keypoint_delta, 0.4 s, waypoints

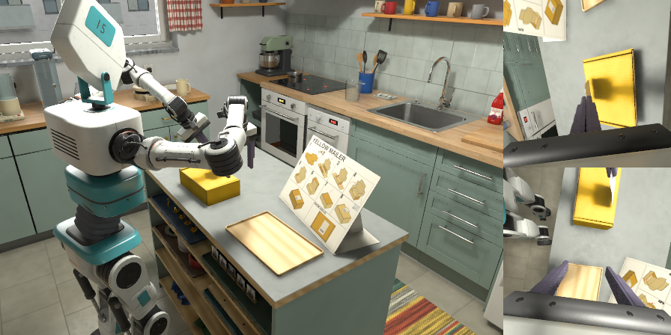R -48 596 1251, 0 99 17, 81 -10 58, 90. L -173 622 1478, 43 85 31, -69 53 -49, 0. Base. Camera 808, 0 43 90, 100 0 0

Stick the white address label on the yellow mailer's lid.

R500500501 L495521492503498502497503497 B500500500
